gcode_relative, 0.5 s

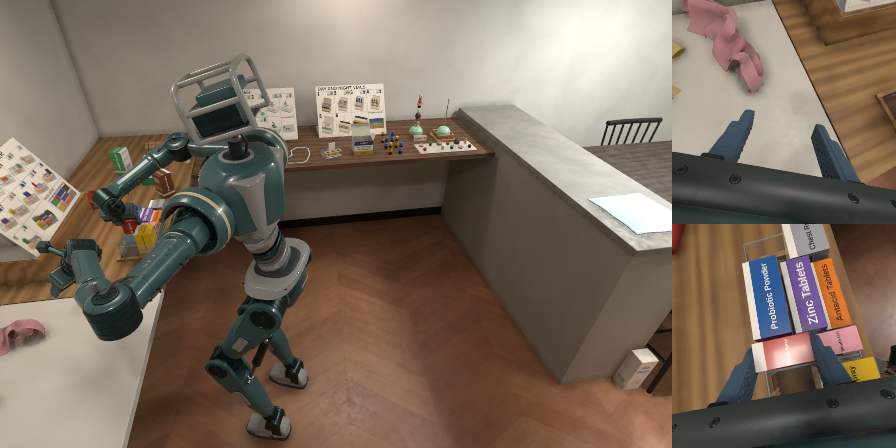R 548 -54 907, 22 -52 -82, -92 -40 1, 56. L 411 349 993, 63 -9 -77, -14 -99 0, 66. Base. Camera -504 941 1776, 20 -79 -58, -97 -25 1

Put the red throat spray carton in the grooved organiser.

T1 G91 G1 X-0.3 Y0.5 Z-2.2 A0.0 B0.0 C0.0 S46.4
